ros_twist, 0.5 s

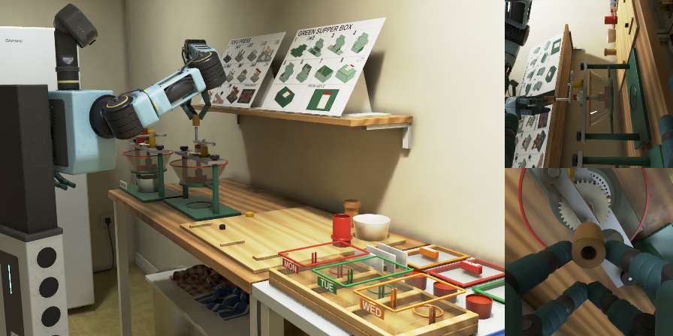R 483 -78 324, -1 0 -100, -58 81 0, 18, tips 18 -17 131, 19 18 131, -19 5 131, -19 -7 131. L 164 236 155, 21 -98 3, 3 -3 -100, 112, tips 19 66 131, 19 -66 131, -19 -66 131, -19 66 131. Base. Camera -824 -1454 448, 75 65 -16, 65 -76 -1

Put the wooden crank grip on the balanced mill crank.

right_twist: {linear: {x: 0.000, y: 0.001, z: -0.014}, angular: {x: 0.00, y: 0.00, z: 0.00}}
right_gripper: {position: 0.003}
right_thumb: {thumb_x: 0.000, thumb_y: 0.000, thumb_z: 0.000}
right_index: {index_x: 0.000, index_y: 0.000, index_z: 0.000}
right_middle: {middle_x: 0.000, middle_y: 0.000, middle_z: 0.000}
right_ring: {ring_x: 0.000, ring_y: 0.000, ring_z: 0.000}
left_twist: {linear: {x: 0.000, y: 0.000, z: 0.000}, angular: {x: 0.00, y: 0.00, z: 0.00}}
left_gripper: {position: 0.112}
left_thumb: {thumb_x: 0.000, thumb_y: 0.000, thumb_z: 0.000}
left_index: {index_x: 0.000, index_y: 0.000, index_z: 0.000}
left_middle: {middle_x: 0.000, middle_y: 0.000, middle_z: 0.000}
left_ring: {ring_x: 0.000, ring_y: 0.000, ring_z: 0.000}
cmd_vel: {linear: {x: 0.000, y: 0.000}, angular: {z: 0.000}}
